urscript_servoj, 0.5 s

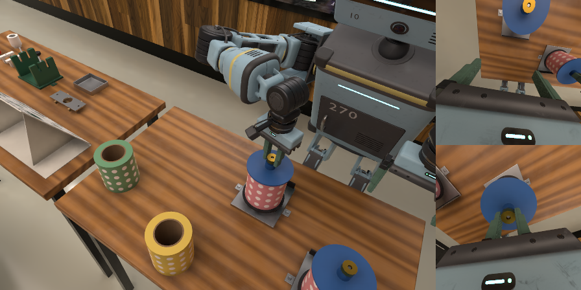R joints 130 34 -92 110 -75 92 -94, 439 -122 205, 0 0 -100, -16 -99 0, 27. L joints 147 36 -98 97 -62 98 -119, 467 174 316, 0 0 -100, 0 -100 0, 110. Torso joints 430. Base. Camera 948 73 793, -56 -42 -72, -62 78 3
servoj([2.2703, 0.5951, -1.5997, 1.9269, -1.3120, 1.6090, -1.6492]) # right
rq_move(192) # right
servoj([2.5678, 0.6340, -1.7106, 1.6980, -1.0850, 1.7170, -2.0740]) # left
rq_move(0) # left
set_torso([0.430])
set_base([0.000, 0.000, 0.0000])

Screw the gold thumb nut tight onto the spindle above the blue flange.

servoj([2.3565, 0.5938, -1.6993, 1.9286, -1.2620, 1.5335, -0.5841]) # right
rq_move(206) # right
servoj([2.5696, 0.6340, -1.7097, 1.6980, -1.0844, 1.7180, -2.0735]) # left
